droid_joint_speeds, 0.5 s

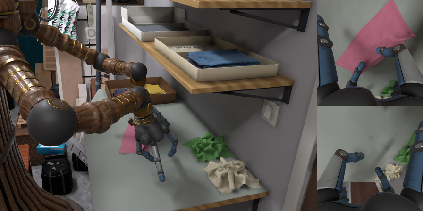R joints 69 80 -109 123 55 -67 72, 624 -300 883, 33 6 -94, 93 -18 32, 54, tips 0 -37 179, 146 0 157, 0 37 179, -146 0 158. L joints 30 57 -87 107 58 -102 -33, 580 7 861, 0 0 -100, 28 96 0, 55, tips 0 37 179, 143 0 160, 0 -37 179, -146 0 157. Torso joints 351. Camera 379 -1275 1552, 21 89 -41, 98 -22 3

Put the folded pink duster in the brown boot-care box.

[0.00, 0.00, 0.00, 0.00, 0.00, 0.00, 0.00, 0.72, 0.000, 0.000, 0.000, 0.000, 0.000, 0.000, 0.000, 0.000, 0.000, 0.000, 0.000, 0.000, 0.01, -0.03, -0.04, -0.03, -0.04, 0.04, -0.02, 0.72, 0.000, 0.000, 0.000, 0.000, 0.000, 0.000, 0.000, 0.000, 0.000, 0.000, 0.000, 0.000, 0.000]
